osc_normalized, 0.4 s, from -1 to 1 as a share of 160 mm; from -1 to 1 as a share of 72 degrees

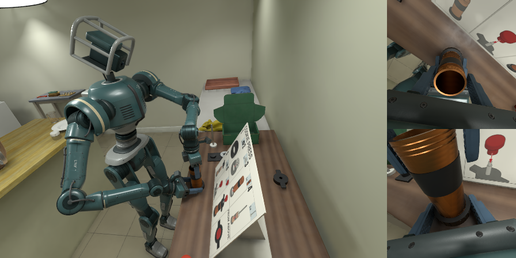R 456 -97 16, 60 67 -44, 74 -67 -1, 67. L 460 -95 109, -2 0 -100, 64 -77 -1, 61. Base. Camera 771 -648 698, -40 77 -50, 91 39 -13

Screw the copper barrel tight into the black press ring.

[0.000, 0.000, 0.000, 0.000, 0.000, 0.000, -0.03, 0.002, 0.002, 0.003, 0.012, 0.002, 0.627, -0.11, 0.000, 0.000, 0.000]
